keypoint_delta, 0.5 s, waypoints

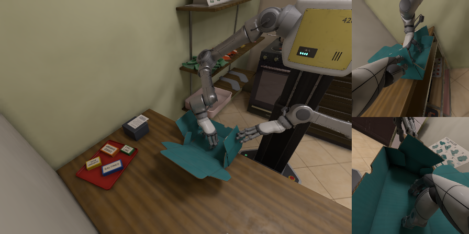R 142 721 651, 0 100 -1, 44 -1 -90, 68, tips 11 7 134, 25 92 135, 6 91 135, -11 93 131. L 370 667 587, -18 98 0, 98 18 1, 40, tips 30 -104 101, 28 -156 103, 5 -165 110, -19 -154 109. Base. Camera 1599, -4 63 77, 100 7 0

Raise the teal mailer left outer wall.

R499510503504501494501500503t500503500i500499501m500501500r500500500 L498500502496499500504501500t500500500i503499500m500500500r500497496 B500500500
